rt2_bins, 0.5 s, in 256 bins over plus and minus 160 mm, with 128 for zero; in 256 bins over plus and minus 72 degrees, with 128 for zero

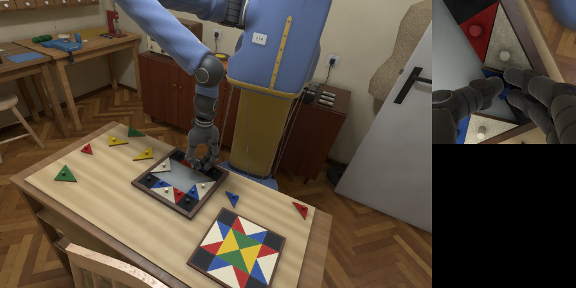R 657 -80 53, 0 0 -100, -76 65 0, 2, tips 0 -12 176, 15 9 177, -15 15 178. Base. Camera 1279 177 663, -76 -25 -60, -38 92 9

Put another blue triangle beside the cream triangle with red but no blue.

0 125 130 123 128 128 128 255 128 128 128 128 128 128 128 128 128 128 128 128
